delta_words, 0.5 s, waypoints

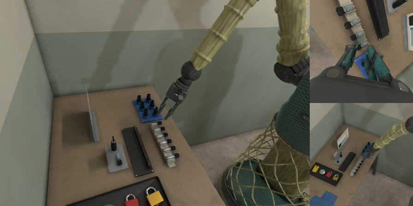R 95 581 677, -39 91 -14, -87 -31 38, 27. Base. Camera 676, 5 61 79, 100 -9 0

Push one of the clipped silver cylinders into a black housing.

R right 2 down 17 near 3 tipnear 19 cw 18 tipleft 10 B500500500
